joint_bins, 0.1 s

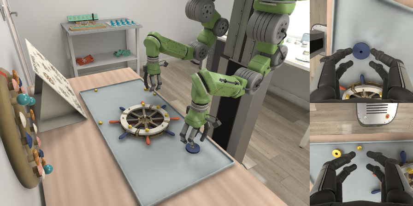R joints -1 -56 88 82 119 150 31, 357 -188 62, 1 1 -100, 1 100 1, 25, tips 18 -21 146, 18 20 146, -18 20 146, -18 -20 146. L joints 9 -39 87 65 121 147 -54, 414 248 54, 0 -1 -100, 97 24 0, 42, tips 19 29 147, 18 -29 147, -18 -29 147, -18 29 147. Torso joints 655. Base. Camera 881 722 630, -43 -72 -54, -87 50 3

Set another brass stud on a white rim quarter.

129 127 127 129 128 127 128 51 128 128 128 128 128 128 128 128 128 128 128 128 128 128 128 128 128 128 128 85 128 128 128 128 128 128 128 128 128 128 128 128 128 128 128 128
